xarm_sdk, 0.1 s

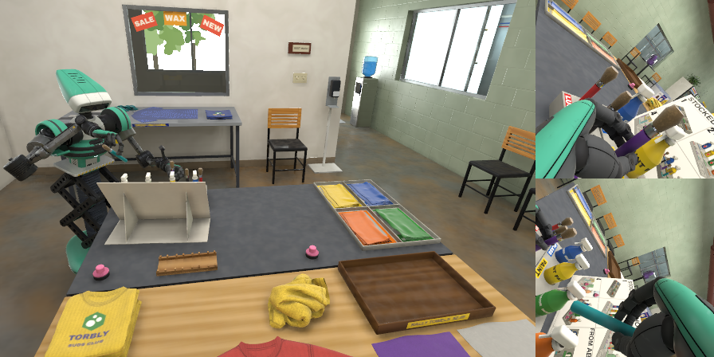R 555 -238 287, 54 -32 -78, 81 43 39, 11, tips 15 34 124, 23 61 125, 6 59 125, -10 42 56, -22 42 51. L 707 -41 125, 46 -88 -10, -89 -46 0, 10, tips 15 -35 124, 23 -60 125, 6 -61 125, -10 -43 56, -22 -41 51. Base. Camera 1743 -1217 806, -35 84 -41, 91 40 4
right.set_servo_cartesian([555.2, -238.5, 286.5, 153.7, 29.7, 104.3])
right.set_gripper_position(96)
right.move_thumb(14.9, 34.1, 123.8)
right.move_index(23.4, 60.6, 124.8)
right.move_middle(6.4, 59.4, 124.6)
right.move_ring(-10.0, 42.4, 56.1)
right.move_little(-21.9, 41.8, 50.9)
left.set_servo_cartesian([707.4, -40.9, 124.5, -179.9, -84.3, -62.7])
left.set_gripper_position(90)
left.move_thumb(15.1, -35.5, 123.8)
left.move_index(23.2, -60.1, 125.2)
left.move_middle(6.2, -61.2, 124.9)
left.move_ring(-10.0, -43.2, 55.8)
left.move_little(-21.7, -41.4, 51.1)
base.move(0.0, 0.0, 0.0)

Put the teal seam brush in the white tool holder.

right.set_servo_cartesian([555.0, -238.4, 286.7, 153.7, 29.7, 104.3])
right.set_gripper_position(0)
right.move_thumb(15.2, 44.5, 120.6)
right.move_index(22.5, 55.1, 123.0)
right.move_middle(6.0, 53.8, 122.1)
right.move_ring(-10.5, 41.9, 56.7)
right.move_little(-21.2, 41.0, 51.6)
left.set_servo_cartesian([707.7, -41.0, 121.1, -180.2, -84.3, -62.4])
left.set_gripper_position(0)
left.move_thumb(16.6, -46.4, 120.5)
left.move_index(22.6, -54.4, 123.0)
left.move_middle(6.0, -56.2, 123.1)
left.move_ring(-10.2, -43.5, 55.6)
left.move_little(-21.3, -41.4, 51.2)
base.move(0.2, -0.1, 0.0)
